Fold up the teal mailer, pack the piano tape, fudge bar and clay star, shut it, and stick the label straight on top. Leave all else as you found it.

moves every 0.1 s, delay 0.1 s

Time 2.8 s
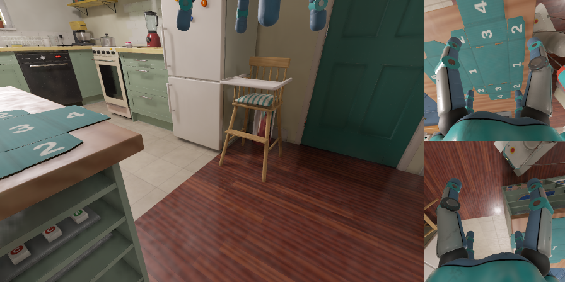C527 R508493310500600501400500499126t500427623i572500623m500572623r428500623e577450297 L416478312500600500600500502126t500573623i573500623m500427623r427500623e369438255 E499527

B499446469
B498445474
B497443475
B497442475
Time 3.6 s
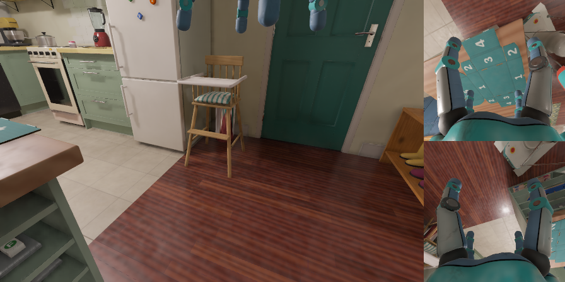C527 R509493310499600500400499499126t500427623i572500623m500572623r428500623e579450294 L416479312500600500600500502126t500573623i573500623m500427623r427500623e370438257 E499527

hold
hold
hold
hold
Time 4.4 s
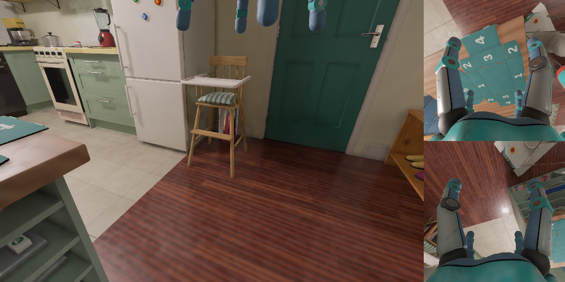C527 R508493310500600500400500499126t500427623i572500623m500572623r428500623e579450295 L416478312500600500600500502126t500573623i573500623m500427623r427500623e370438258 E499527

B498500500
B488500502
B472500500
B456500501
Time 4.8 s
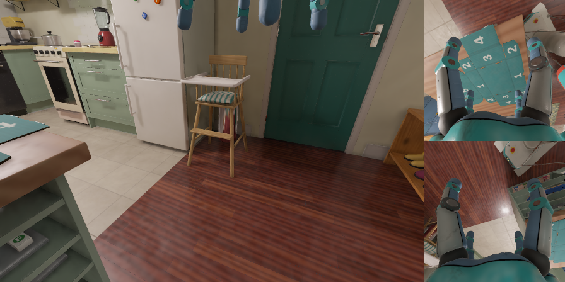C528 R509494310499600500400499499126t500427623i572500623m500572623r428500623e581450293 L416479312500600499600500502126t500573623i573500623m500427623r427500623e370437261 E499527

B448504482
B444503490
B446503492
B454503493
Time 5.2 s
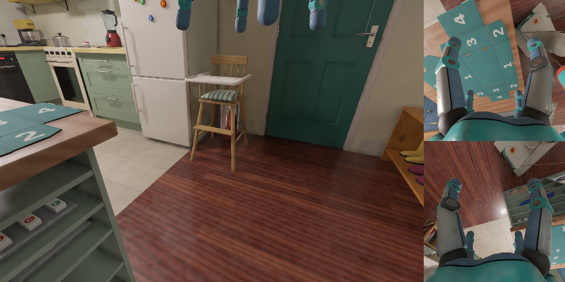C527 R508493310499600500400499499126t500427623i572500623m500572623r428500623e579450298 L416478311500600500600500502126t500573623i573500623m500427623r427500623e369438260 E499527

B465503495
B479502497
B493502501
B499502507
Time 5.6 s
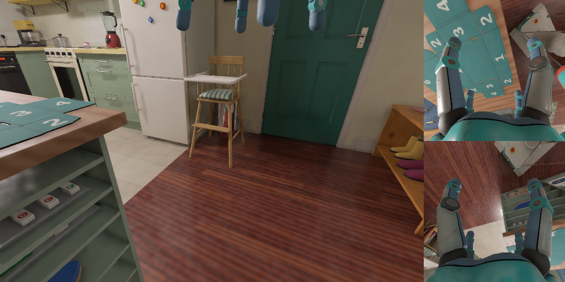C527 R508493310499600501400499499126t500427623i572500623m500572623r428500623e579450296 L416478312500600500600500502126t500573623i573500623m500427623r427500623e370438259 E499527

B500502516
B500502528
L499497496 B501503536
R499499500 L499499499 B501504543
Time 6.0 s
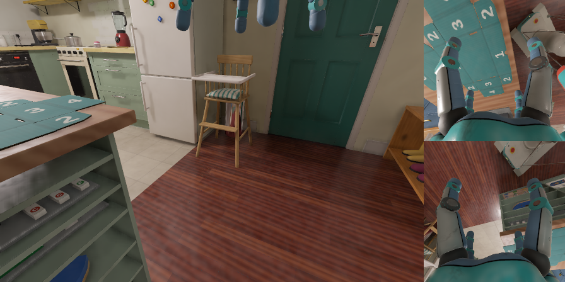C527 R508493310499600501400499499126t500427623i572500623m500572623r428500623e579450296 L416478311500600500600500502126t500573623i573500623m500427623r427500623e370438258 E499527

B501505549
R499499500 B501507555
L499499499 B500509558
B500511562
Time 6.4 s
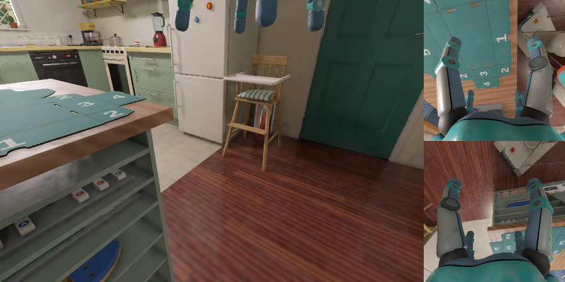C527 R508493310500600500400500499126t500427623i572500623m500572623r428500623e580450294 L416478311500600500600500502126t500573623i573500623m500427623r427500623e370438260 E499527

R500499499 L500498499 B501513570
B502516574
B502518572
B502521571
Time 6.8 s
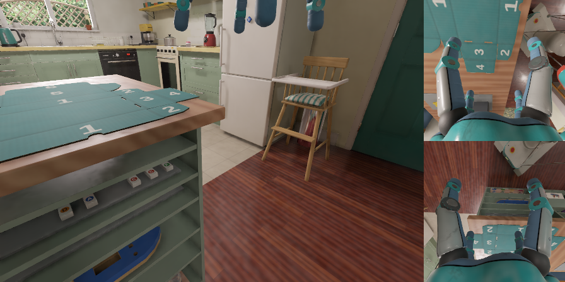C527 R508493310500600500400500499126t500427623i572500623m500572623r428500623e578450295 L416478311500600500600500502126t500573623i573500623m500427623r427500623e370438257 E499527

B502524571
R499499500 L499500500 B501526571
B501529570
B500532572
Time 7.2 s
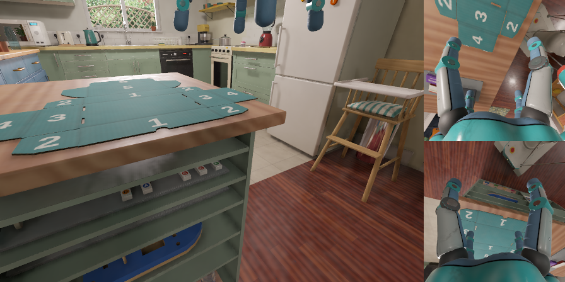C527 R508493310500600500400500499126t500427623i572500623m500572623r428500623e581450293 L416478311500600500600500502126t500573623i573500623m500427623r427500623e371438261 E499527

B501535566
B501538557
B500541552
L500498500 B499544544
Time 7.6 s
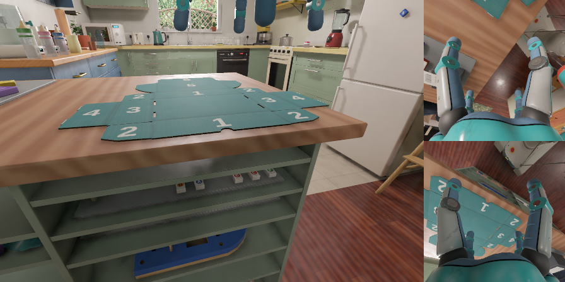C527 R508493310500600500400500499126t500427623i572500623m500572623r428500623e580450293 L416478311500600500600500502126t500573623i573500623m500427623r427500623e370438261 E499527

B499547538
B499549534
B498551528
B497553519
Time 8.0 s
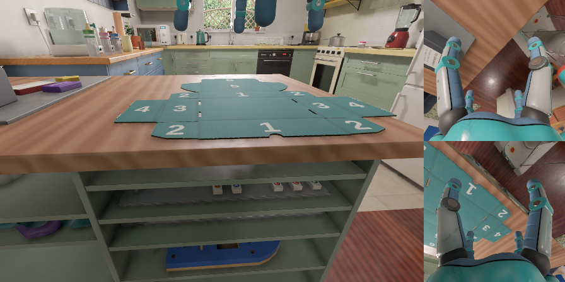C527 R508493310500600500400500499126t500427623i572500623m500572623r428500623e578450295 L415478311500600500600500502126t500573623i573500623m500427623r427500623e370438257 E499527

L501499500 B496555515
B496555518
B496555521
B497556514
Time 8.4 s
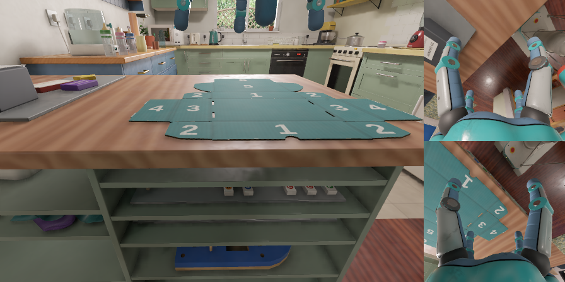C527 R508493310499600500400499499126t500427623i572500623m500572623r428500623e579450295 L416478311500600500600500502126t500573623i573500623m500427623r427500623e370438259 E499527

hold
hold
L500498498
hold
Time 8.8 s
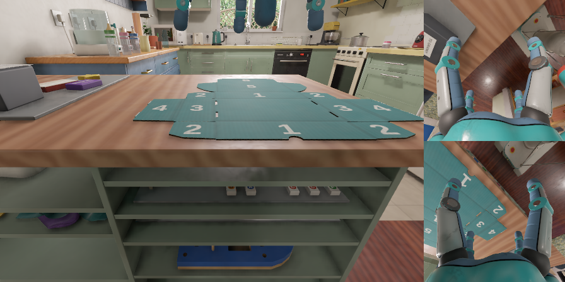C527 R508493310500600500400500499126t500427623i572500623m500572623r428500623e578450295 L416478311500600500600500502126t500573623i573500623m500427623r427500623e370438258 E499527

hold
hold
hold
hold
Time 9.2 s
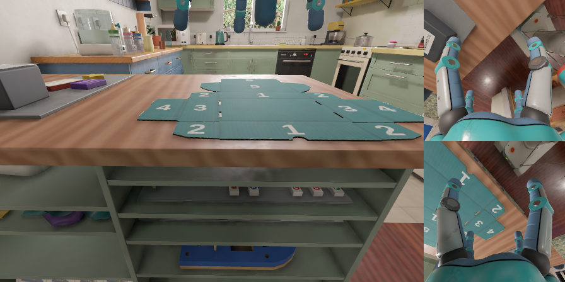C527 R508493310500600500400500499126t500427623i572500623m500572623r428500623e578450295 L416478311500600500600500502126t500573623i573500623m500427623r427500623e369438257 E499527

hold
B500500500
R500496499 L500496499
R499491497e498501501 L499490498e498501502
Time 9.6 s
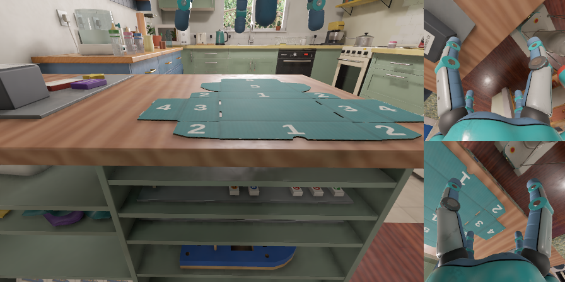C527 R508493310499600500400499499126t500427623i572500623m500572623r428500623e579450295 L416478311500600500600500502126t500573623i573500623m500427623r427500623e370438258 E499527

R501484499e499499501 L501484498e498498505
R501479500e499493501 L502479501e499493506
R501474499e498487500 L501474500e500489505
R500471498e498485499 L500471498e501486504
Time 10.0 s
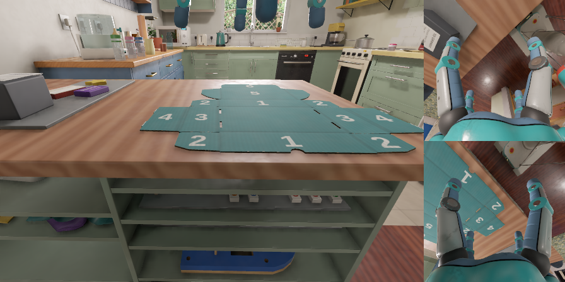C527 R508492310500600500400500499126t500427623i572500623m500572623r428500623e578455295 L416477312500600500600500502126t500573623i573500623m500427623r427500623e369443260 E499527

R500474498e498485499 L500475498e500486503
R500479499e498485499 L499478499e500485502
R499478500e498484499 L499478500e500485501
R499479499e498485499 L500479499e500486501
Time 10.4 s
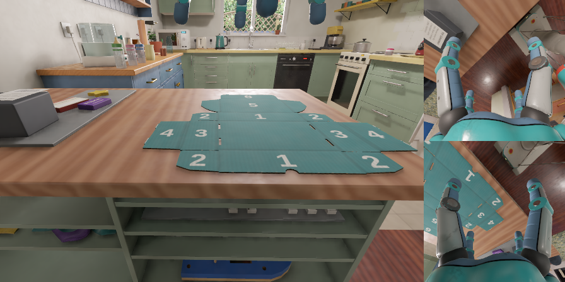C527 R508491310499600500400499499126t500427623i572500623m500572623r428500623e577457295 L416476312500600500600500502126t500573623i573500623m500427623r427500623e370446261 E499527

R499482499e498487500 L500481498e499487501
R500479499e498485500 L500479498e499486501
R500477500e499484499 L500478499e500485502
R500479499e499485500 L500479499e500486502
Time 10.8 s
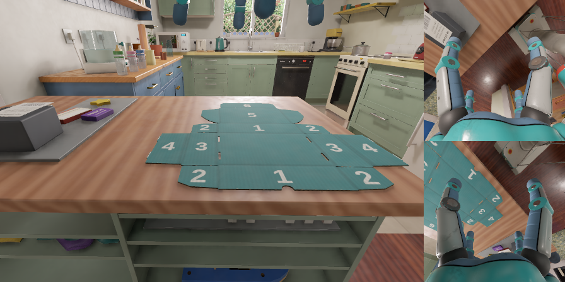C527 R508492310499600500400499499126t500427623i572500623m500572623r428500623e576460295 L416477312500600500600500502126t500573623i573500623m500427623r427500623e370449262 E499527

R500479499e498486500 L500479499e500486502
R500481499e499488500 L500482500e500487502
R500488499e499492500 L500488499e499492502
R500495499e499499500 L500494499e499500502
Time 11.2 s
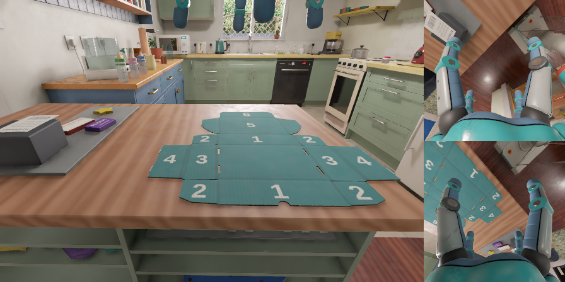C527 R508493311499600500400499499126t500427623i572500623m500572623r428500623e575463295 L416478312500600500600500502126t500573623i573500623m500427623r427500623e370452263 E499527

Re500501500
hold
hold
hold
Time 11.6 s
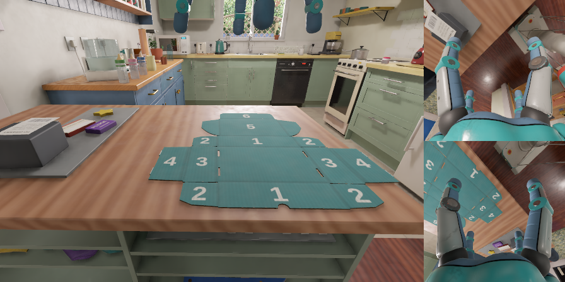C527 R508494310500600500400500499126t500427623i572500623m500572623r428500623e575464295 L416479312500600500600500502126t500573623i573500623m500427623r427500623e370453263 E499527

E500501
E501508
E502517
R500498499 E503519
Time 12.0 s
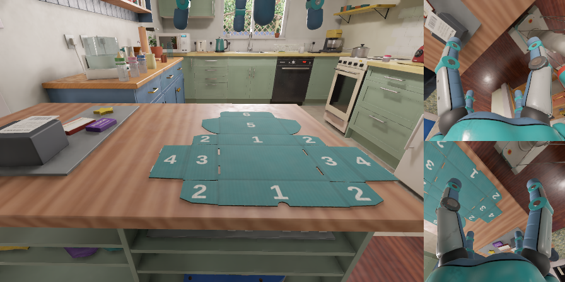C528 R508493311500600500400500499126t500427623i572500623m500572623r428500623e575463295 L416478312500600500600500502126t500573623i573500623m500427623r427500623e370453264 E500528

hold
hold
hold
hold
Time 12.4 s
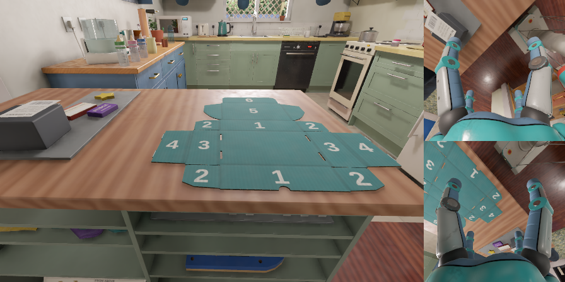C532 R509492311500600500400500500126t500427623i572500623m500572623r428500623e576461295 L417477313500600500600500501126t500573623i573500623m500427623r427500623e370451265 E500531

hold
hold
hold
R517509514505500500500e520492497 L514512514506500500500e504494503
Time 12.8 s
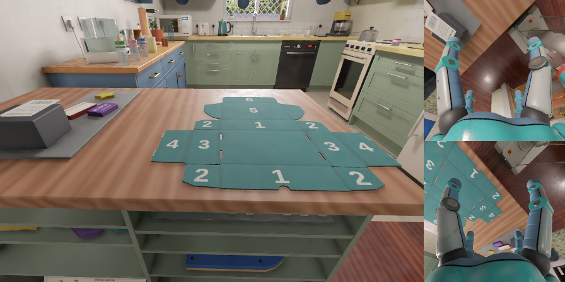C532 R509492311500600500400500500126t500427623i572500623m500572623r428500623e576461295 L417477313500600500600500501126t500573623i573500623m500427623r427500623e370451265 E500531

R534520530509500500500e537489493 L528525529511500500500e510494510
R543524537510500500500e539499492 L534530535513501500500e514504517
R542525537510500500500 L534531535513501499500e516511520
R539524536510500500500 L531531535513500499500e518515521
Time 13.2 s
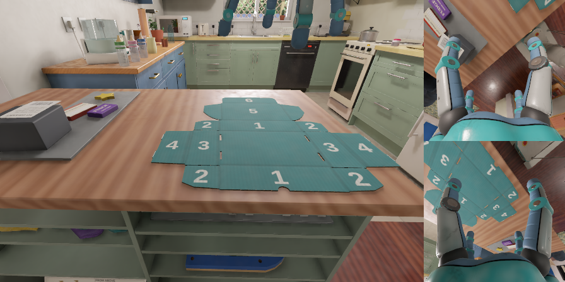C532 R523501324500599513400500500126t500427623i572500623m500572623r428500623e587460293 L428488326500599515600500500126t500573623i573500623m500427623r427500623e374451270 E500531

R540524535510500500500 L531530534513500499500
R541524536510501500500 L533530534513500500500
R540524536511501500500 L533530535513500500500
R539524536511500500500 L532530535514501499500
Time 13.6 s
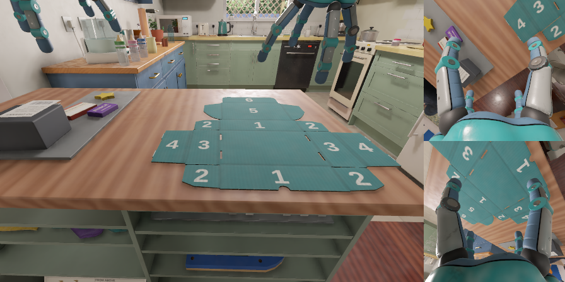C532 R542513343500596529400500501126t500427623i572500623m500572623r428500623e603468287 L443504344500593536600500500126t500573623i573500623m500427623r427500623e386460282 E500531

R540523536510500500500 L531531534514501499500
R540523535510500500500 L532530534513500500500
R540524535511500499500 L532530534513500500500
R540525536511501499500 L532531534513500499500
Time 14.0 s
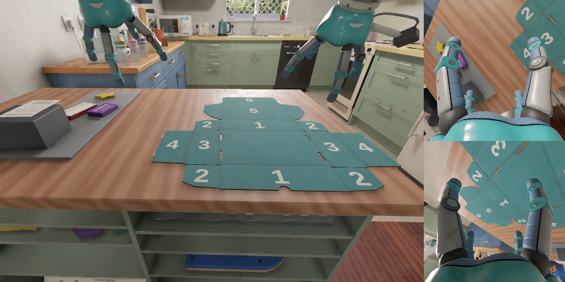C532 R558523358500591542400500500126t500427623i572500623m500572623r428500623e608473284 L456516358500586551600500499126t500573623i573500623m500427623r427500623e395467288 E500531

R539524536511501500500 L531531534513500499500
R539523536511500500500 L531531535514500500500
R540523536510500500500 L532531535514500500500
R540524536510500500500 L532531535513500499500
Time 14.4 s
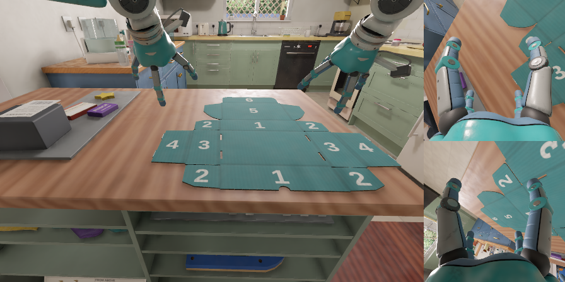C532 R576534374501583555400500501126t500427623i572500623m500572623r428500623e611481282 L470530374501574567600500498126t500573623i573500623m500427623r427500623e411478293 E500531

R537522534510500500500 L529529533512500499500
R523512520507501500500 L517517520508500500500
R507502506 L505504506
hold
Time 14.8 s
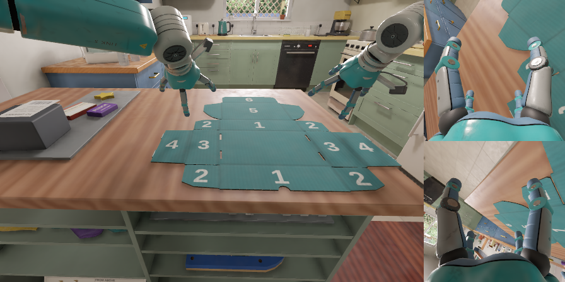C532 R588542386501577564400500502126t500427623i572500623m500572623r428500623e607488282 L479540386502565576600500498126t500573623i573500623m500427623r427500623e430488293 E500531

hold
hold
L500499499
R498497498
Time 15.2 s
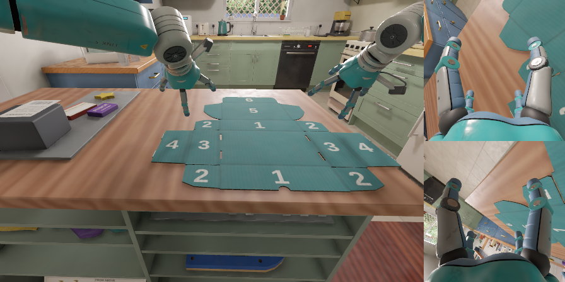C532 R588542386501577564400500502126t500427623i572500623m500572623r428500623e607488283 L479540386502564577600500498126t500573623i573500623m500427623r427500623e431488293 E500531

hold
hold
hold
hold
R500516501 L498515499505500500500
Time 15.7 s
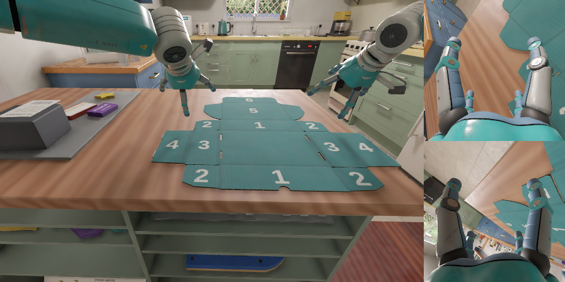C532 R588542386501577564400500502126t500427623i572500623m500572623r428500623e607488283 L479540386502564576600500498126t500573623i573500623m500427623r427500623e431488293 E500531

R500531502500499500500 L498530499509500500500
R499528501 L499527498507500500500e506515495
R500513501 L500512499e505503498
R501504499 L500502499e503500500
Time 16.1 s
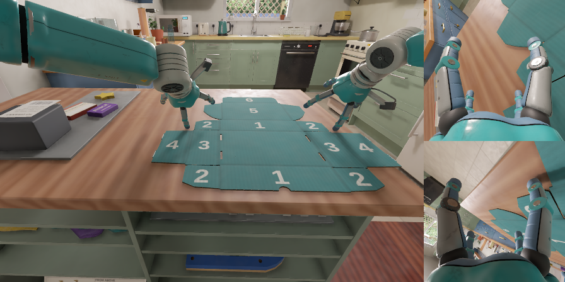C532 R588552387500577564400500501126t500427623i572500623m500572623r428500623e602493284 L479550386502557582600500498126t500573623i573500623m500427623r428500623e433494291 E500531

Le502501500
hold
Ri503500499 Lr497500499
R501503498 L500501498
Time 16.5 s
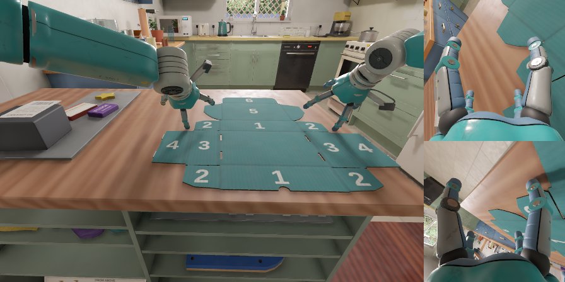C532 R588552387500577564400500501126t500427623i571500624m500572623r428500623e602493284 L479550386502557582600500498126t500573623i573500623m500427623r429500624e433494292 E500531

R500502491 L499501491
R499502482i504500499 L498501483r495500498
R497501472500500500500i507500497 L496500474498500500500r493500497
R495501466498500500500i509500496 L494500467496500500500r492500497
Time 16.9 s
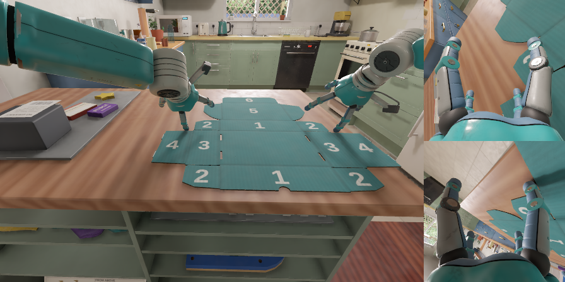C532 R587552382501577564400500501126t500427623i567500625m500572623r428500623e606493281 L478550381502557582600500498126t500573623i573500623m500427623r432500625e429493292 E500531

R494502466497500500500i510500496 L493501467495500500500r490500496
R494503468496500500500i511500496 L493502470493500500500r490500496
R495503469495500500500i511500496 L494503473490500500500
R495504469494500500500i511500495e514495489 L494504474487500501500r489500495
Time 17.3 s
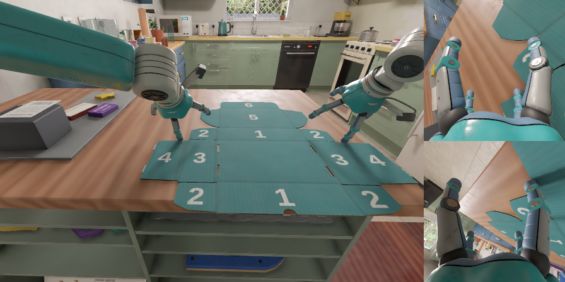C532 R585553368501580560400500501126t500427623i569500625m500572623r428500623e618492274 L475551367502566575600500498126t500573623i573500623m500427623r431500625e417491291 E500531

R495505470493500500500i511500495e511494492 L494506475485500501500r488500495
R495506471492501500500i512500494 L494507476484500501500r488500494
R495506474491501500500i512500494 L495508478483500501500r487500494
R496506477492500500500i512500494 L496508481484500500500
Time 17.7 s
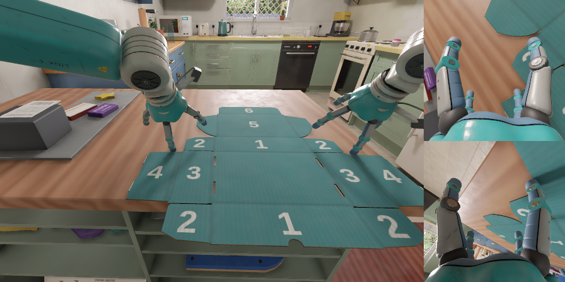C532 R583554357501585552400500502126t500427623i571500624m500572623r428500623e621490272 L473554358501579561600500498126t500573623i573500623m500427623r431500624e414489291 E500531

R496506480493500501500 L496508484485500500500r486500494
R497506481493500500500 L496508485487500501500r487500494
R498504487 L497506490492501501500
R500503494498500500500 L499503495r491500495
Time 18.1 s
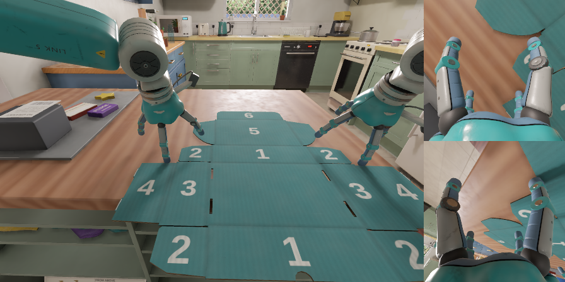C532 R581556350501590543400500501126t500427623i575500622m500572623r428500623e622489271 L472557352501590544600500498126t500573623i573500623m500427623r424500622e413488292 E500531

Ri506500497 L499501498499500500500r493500496
Lr495500497
Ri505500498 Lr498500498
R499499496501501500500t500504500i496500500m500496500r504500500 L500499498t500496500i496500500m500504500r507500501
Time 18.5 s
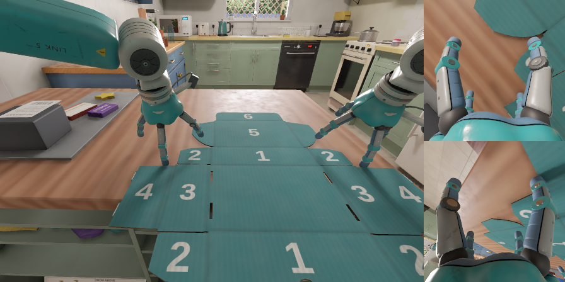C532 R581556350500591542400500501126t500427623i576500621m500572623r428500623e622489271 L472557352501591542600500498126t500573623i573500623m500427623r421500620e413488292 E500531

R490488490500506503500t500512500i485500502m500488500r512500500 L500491499500500499500t500488500i488500500m500512500r517500503
R479477483499513507500t500512500i485500502 L499483500500499497500t500488500i488500500m500512500r519500503
R467479475499522511500t500510500i486500501m500490500r510500500 L499483501498498492500t500491500i489500500m500511500r516500502
R458490468498527514500t500506500i488500500m500490500r510500500 L500489502496497488500t500494500i489500500m500511500r514500501
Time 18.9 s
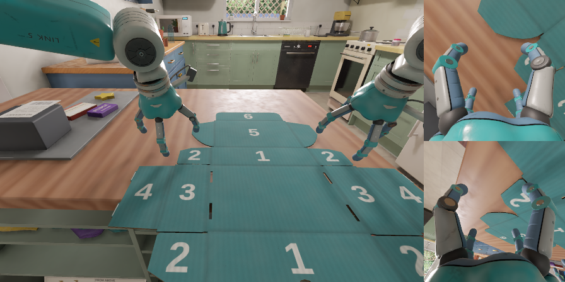C532 R574550345499591541401493515109t500439623i563500623m500561624r439500624e623488270 L472553351504591541600496499108t500561623i561500624m500439624r437500623e411486291 E500531

R456495465497530516500t500505500i489500500m500489500r511500500 L500493503495497486500t500496500i489500500m500511500r513500501
R458496465496531516500t500504500i489500500m500490500r510500500 L500494503495497485500t500496500i489500500m500511500r512500500
R459496464496530516500t500505500i488500500m500489500r511500500 L499493503496497485500t500495500i489500500m500511500r511500500
R460496463497530516500t500507500i488500500m500489500r511500500 L500494503496497485500t500493500i489500500m500511500r511500500
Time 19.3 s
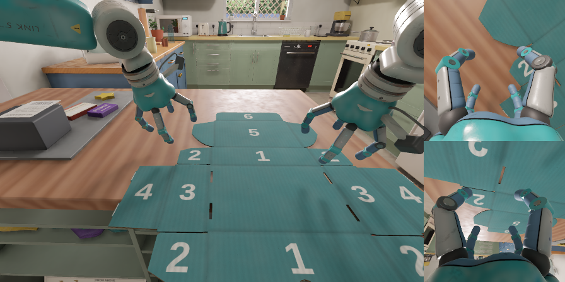C532 R556549330495593537422473556090t500446624i549500623m500549624r451500624e620494271 L472550353522591535597475505090t500555624i548500624m500452624r452500623e406487290 E500531

R463496464497531516500t500508500i488500500m500489500r511500500e487522501 L500494503495496486500t500491500i490500500m500510500r505500500
R465498464496531516500t500509500i488500500m500488500r512500500 L500495503495496486500t500490500i495500500m500505500r505500500
R466498462496530517500t500509500i489500500m500488500r512500500 L500495503495497485500t500491500i496500500m500504500r504500500
R466498461497530517500t500511500i494500500m500494500r506500500 L499495503495497485500r501500500
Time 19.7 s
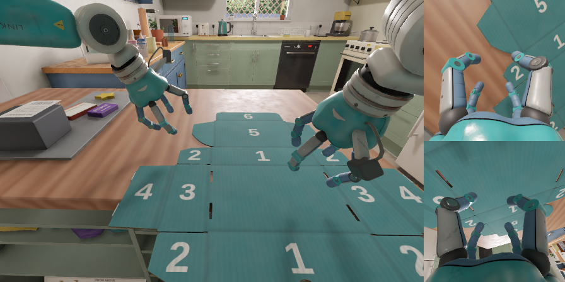C532 R538548312488592536469462587063t500457624i533500623m500534624r466500624e612507271 L473548355542586530587453513067t500543624i538500624m500462624r461500623e401492287 E500531

R467499460497530516500t500512500i496500500m500495500r505500500 L500494502496497485500t500493498i487500497m500513497r513500497
R468501459497530516500t500503499i494500498m500493498r507500498 L500495503496497486500t500497500i499500500m500501500r502500500
R470503458497530516500t500511496i481500493m500480493r520500493 L500496503495497486500t500492499i492500498m500508498r510500498
R473507460497528514500t500504499i496500499m500496499r504500499 L500495503495497485500t500499501i505500501m500495501r496500501
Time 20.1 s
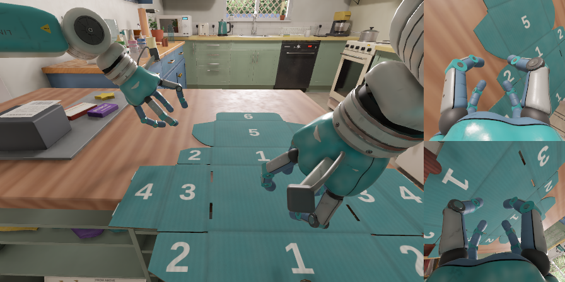C532 R525548296483591539513463592048t500466623i527500622m500527623r473500623e604519267 L473547356556578527576438520056t500537623i532500623m500468623r467500623e399495285 E500531

R483518473498518509500t500512497i489500496m500489496r511500496e484526480 L500495502495496485500t500501500
R493527487499508504500t500499502i510500503m500510503r490500503e499514482 L500497502495496486500i506500501m500494501
R499524495 L502499503496497486500t500501500
R501515496 L503500503496497485500
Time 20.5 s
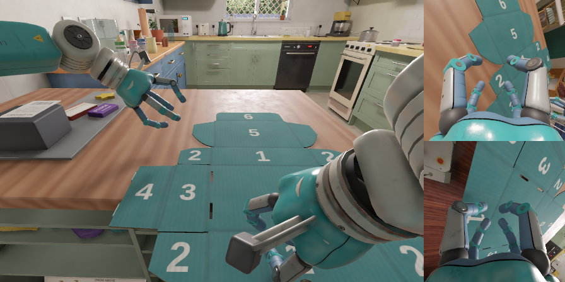C532 R519559287482590540538469587039t500472623i525500622m500524622r476500622e597532258 L474546358573564525557423530059t500537623i536500623m500464623r464500623e399503282 E500531

R501511497 L502501502495497485500
R501511497 L502502502495497485500
R501511497 L503503503495496486500
R501509498 L504505503495496486500
